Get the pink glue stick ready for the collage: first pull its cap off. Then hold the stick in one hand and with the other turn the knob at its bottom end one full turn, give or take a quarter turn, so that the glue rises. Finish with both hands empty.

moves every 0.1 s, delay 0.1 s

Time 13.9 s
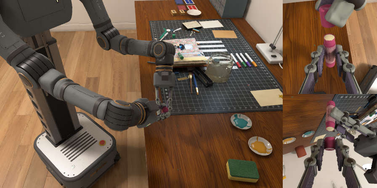C543 R515641380558556559459458581022e415607392 L518657393498574433400502504020e460631485

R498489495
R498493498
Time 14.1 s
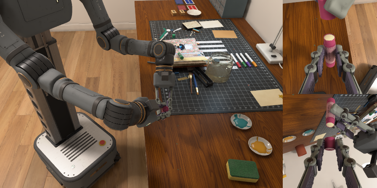C543 R515639379558556559459458581022e415607392 L518657393498574433400502504020e460631485

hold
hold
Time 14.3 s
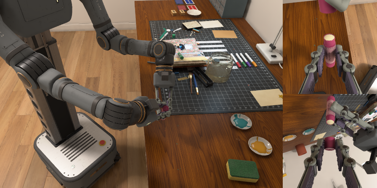C543 R515637378558556559459458581022e415606391 L518657393498574433400502504020e460631485

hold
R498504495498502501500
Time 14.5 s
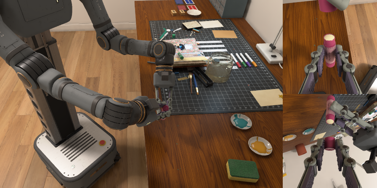C543 R515637378558556559459458581022e415606391 L518657393498574433400502504020e460631485

R497509487495504501500
R495519474491508503500
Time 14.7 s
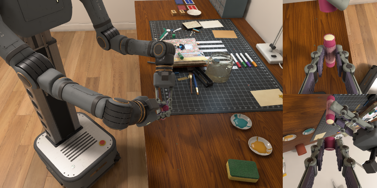C543 R515637378558556559459458581021e415606391 L518657393498574433400502504020e460631485

R493526464487512504500
R492534455483516505500
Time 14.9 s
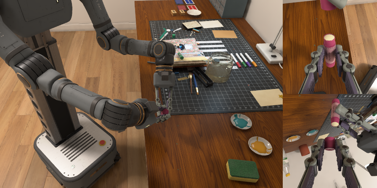C543 R515640375559559555462460584021e414607391 L518657393498574433400502504020e460631485

R492539451481518505500
R492544451480518505500
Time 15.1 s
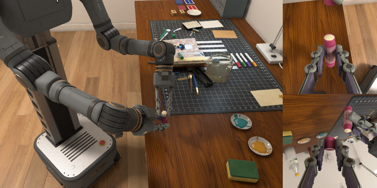C543 R514645368561565545470466589021e413608390 L518657393498574433400502504020e460631485

R492548453480519506500
R493555463480519506500
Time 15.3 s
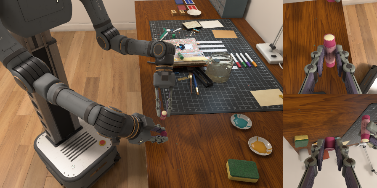C543 R513652360563571532480475595021e411610391 L518657393498574433400502504020e460631485

R495558474481518505500
R496557487484514504500
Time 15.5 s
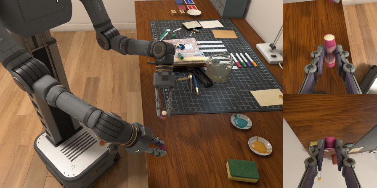C543 R512660353563576518490485598021e410611391 L518657393498574433400502504020e460631485

R498550495489510502500
R498538499
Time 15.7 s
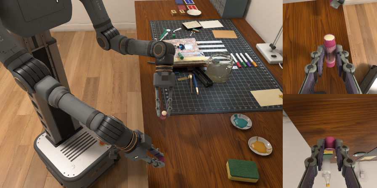C543 R511670349562579505500494600021e410613394 L518657393498574433400502504020e460631485

R498527500
R498518501499501500500
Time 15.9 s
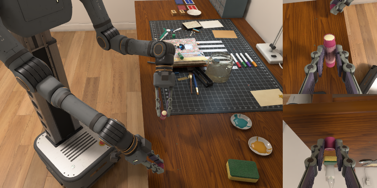C543 R511678349561579499504499600021e410613394 L518657393498574433400502504020e460631485

R498512501
R498507501
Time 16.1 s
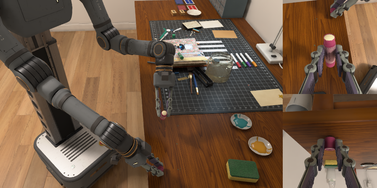C543 R511681349561579498504499600021e411612393 L518657393498574433400502504020e460631485

hold
hold
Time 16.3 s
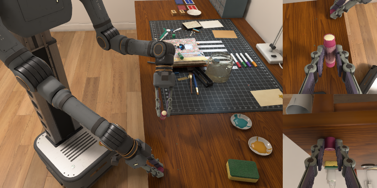C543 R511682349561579498505500600021e412611393 L518657393498574433400502504020e460631485

hold
R499499500500500500500
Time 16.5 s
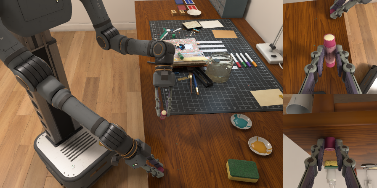C543 R511682349562579497505500600021e412611393 L518657393498574433400502504020e460631485

hold
hold
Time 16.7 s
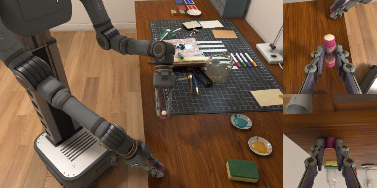C543 R511682349562579497504500600021e412611393 L518657393498574433400502504020e460631485

hold
hold
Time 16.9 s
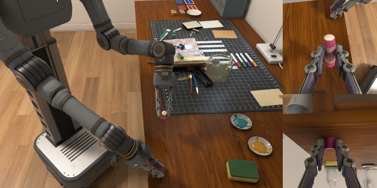C543 R511682349562579497505500600021e412611393 L518657393498574433400502504020e460631485

R498499501500500500517
hold
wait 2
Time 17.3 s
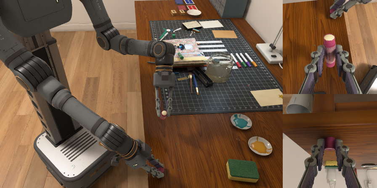C543 R511682349562578497505500600021e411611393 L518657393498574433400502504020e460631485

hold
hold
